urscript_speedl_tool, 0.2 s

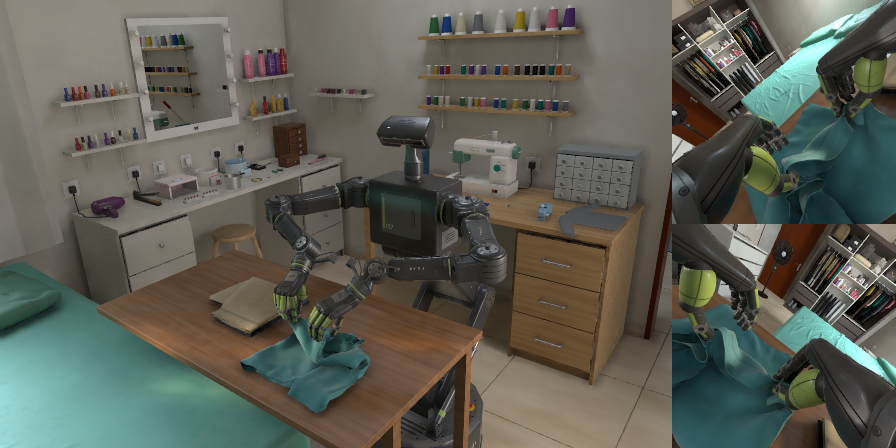R -161 772 1352, -3 96 -28, -48 -26 -84, 2, tips 17 36 124, 23 51 126, 4 54 124, -12 44 120, -27 49 110. L -73 765 1258, -28 96 -1, 86 25 44, 43, tips 15 -18 124, 21 -76 125, 4 -75 126, -13 -75 122, -27 -77 109. Base. Camera 1644, -2 34 94, 100 5 0

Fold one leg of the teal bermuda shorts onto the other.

speedl(in_tool([0.000, 0.000, 0.000, 0.00, 0.00, 0.00]), a=5) # right
rq_move(255) # right
set_thumb([0.000, 0.000, 0.000]) # right
set_index([0.000, 0.000, 0.000]) # right
set_middle([0.000, 0.000, 0.000]) # right
set_ring([0.000, 0.000, 0.000]) # right
set_little([0.000, 0.000, 0.000]) # right
speedl(in_tool([0.000, -0.013, -0.050, 0.00, 0.00, 0.00]), a=5) # left
rq_move(143) # left
set_thumb([0.000, 0.000, 0.000]) # left
set_index([0.000, 0.000, 0.000]) # left
set_middle([0.000, 0.000, 0.000]) # left
set_ring([0.000, 0.000, 0.000]) # left
set_little([0.000, 0.000, 0.000]) # left
set_base([0.000, 0.000, 0.00])
